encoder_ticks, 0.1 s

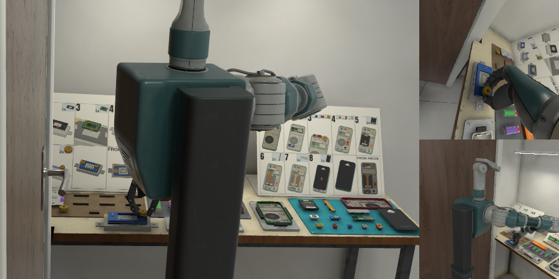R joints 80 48 -116 103 67 -21 10, 491 -80 41, 1 3 -100, 55 84 3, 16, tips 14 31 124, 24 63 125, 6 62 125, -10 43 56, -22 42 51. Torso joints 776. Base. Camera -1098 444 768, 88 -39 -29, -38 -92 9
2956,2597,726,3224,2805,1808,2162,16,14,31,124,24,63,125,6,62,125,-10,43,56,-22,42,51,776,0,0,2048

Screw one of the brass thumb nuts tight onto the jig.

2836,2624,866,3279,2529,1679,2475,1,18,50,117,22,55,123,6,52,121,-10,44,55,-22,42,51,776,0,0,2048
